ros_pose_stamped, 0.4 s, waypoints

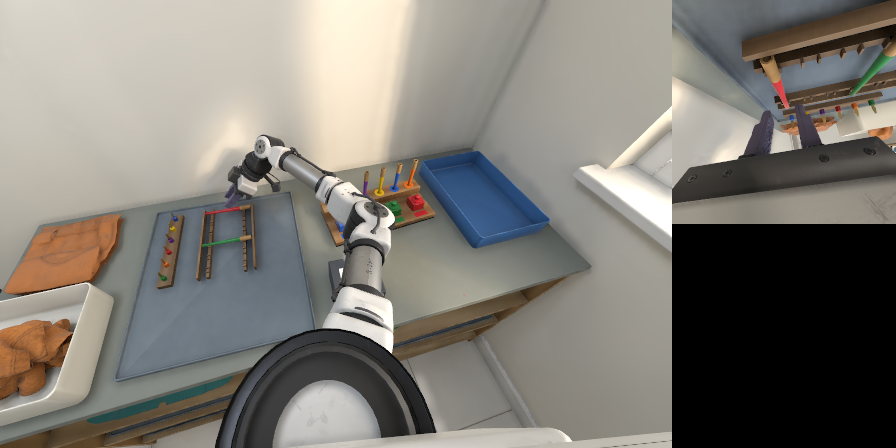R 828 284 889, -11 69 -71, -99 -16 -1, 30. Base. Camera 246 -6 1464, 62 -5 -78, -7 -100 0
pose: {position: {x: 0.8276, y: 0.2835, z: 0.8890}, orientation: {x: -0.706, y: 0.598, z: 0.286, w: 0.248}}
gripper: {position: 0.0301}
base: {forward: 0.0000, left: 0.0000, turn_left: 0.000}

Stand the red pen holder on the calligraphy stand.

pose: {position: {x: 0.8274, y: 0.2843, z: 0.8458}, orientation: {x: -0.706, y: 0.598, z: 0.286, w: 0.248}}
